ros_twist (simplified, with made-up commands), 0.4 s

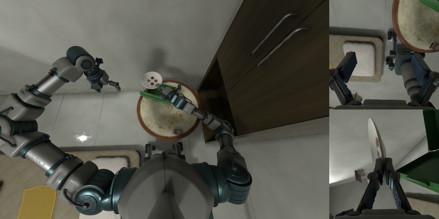R 606 19 804, 75 59 -30, -24 -18 -95, 3. L 508 281 936, 0 0 -100, 0 -100 0, 96. Camera 179 -1 1460, 36 -2 -93, -6 -100 0

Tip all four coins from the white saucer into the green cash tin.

right_twist: {linear: {x: 0.203, y: -0.077, z: -0.074}, angular: {x: -0.01, y: -0.01, z: 0.08}}
right_gripper: {position: 0.000}
left_twist: {linear: {x: 0.000, y: 0.000, z: 0.000}, angular: {x: 0.00, y: 0.00, z: 0.00}}
left_gripper: {position: 0.096}
